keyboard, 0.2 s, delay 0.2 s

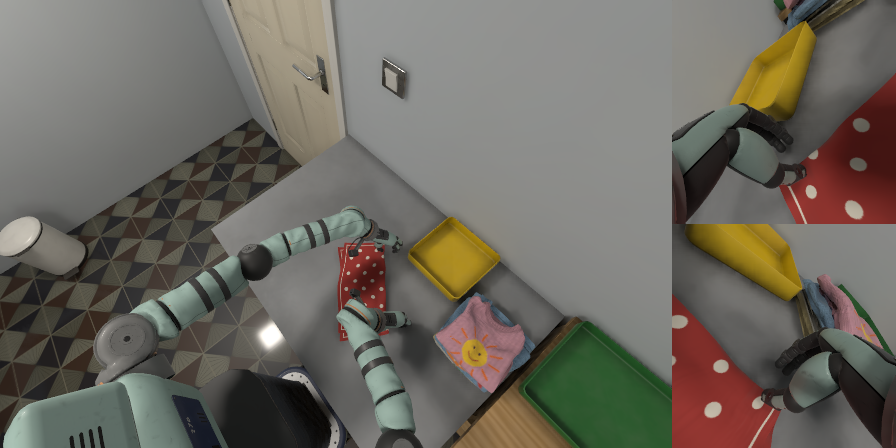R 63 962 182, 4 100 0, 100 -4 6, 28, tips 13 19 104, 18 60 105, 4 60 105. L 64 962 413, 6 100 0, -100 6 5, 27, tips 13 -19 105, 18 -59 105, 3 -59 105. Base. Camera 983, -10 88 47, 99 11 0

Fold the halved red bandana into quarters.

R> a1 r10 L> r10
